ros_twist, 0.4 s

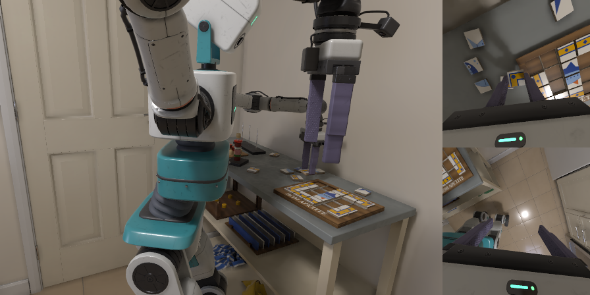R 312 -311 318, 0 0 -100, 0 -100 0, 128. L 455 328 59, 0 0 -100, 34 -94 -1, 44. Base. Camera 177 -799 433, -8 96 -26, 100 9 4

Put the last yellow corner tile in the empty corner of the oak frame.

right_twist: {linear: {x: 0.000, y: 0.000, z: 0.000}, angular: {x: 0.00, y: 0.00, z: 0.00}}
right_gripper: {position: 0.128}
left_twist: {linear: {x: 0.083, y: -0.110, z: -0.024}, angular: {x: 0.00, y: -0.01, z: 0.62}}
left_gripper: {position: 0.038}
cmd_vel: {linear: {x: 0.000, y: 0.000}, angular: {z: 0.000}}
